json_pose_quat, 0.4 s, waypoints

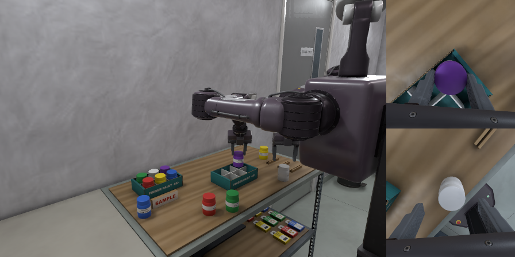R 361 -168 120, 0 0 -100, -67 -75 0, 80. L 529 -32 132, 23 -21 -95, -66 -75 0, 46. Base. Camera -253 769 553, 80 -54 -26, -57 -82 -2
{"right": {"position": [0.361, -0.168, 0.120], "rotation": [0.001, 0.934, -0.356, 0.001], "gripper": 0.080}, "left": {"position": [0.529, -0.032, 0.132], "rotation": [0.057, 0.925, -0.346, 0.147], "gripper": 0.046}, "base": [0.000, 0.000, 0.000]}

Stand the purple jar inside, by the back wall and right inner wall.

{"right": {"position": [0.360, -0.169, 0.086], "rotation": [0.001, 0.933, -0.360, 0.000]}, "left": {"position": [0.529, -0.032, 0.088], "rotation": [0.055, 0.925, -0.346, 0.150], "gripper": 0.040}, "base": [0.000, 0.000, -0.001]}
